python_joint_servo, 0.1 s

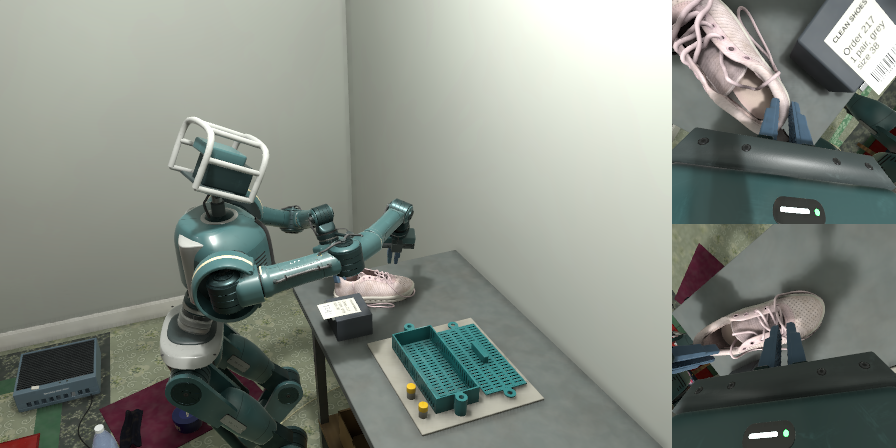R joints 96 -6 -95 48 -69 78 -30, 533 119 134, -5 29 -95, 99 -10 -9, 9. L joints 46 43 -46 134 -113 98 18, 362 112 89, 20 -30 -93, -82 -58 1, 14. Torso joints 305. Base. Camera 205 -1525 1133, 8 88 -46, 99 -11 -4
right.servo_j([1.679, -0.111, -1.660, 0.845, -1.202, 1.359, -0.528])
right.gripper.move(0.009)
left.servo_j([0.810, 0.743, -0.800, 2.334, -1.970, 1.708, 0.315])
left.gripper.move(0.014)
torso.move(0.305)
base.move(0.000, 0.000, 0.000)

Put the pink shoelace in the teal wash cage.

right.servo_j([1.650, -0.138, -1.682, 0.833, -1.222, 1.338, -0.527])
right.gripper.move(0.010)
left.servo_j([0.811, 0.741, -0.803, 2.333, -1.973, 1.709, 0.312])
left.gripper.move(0.009)
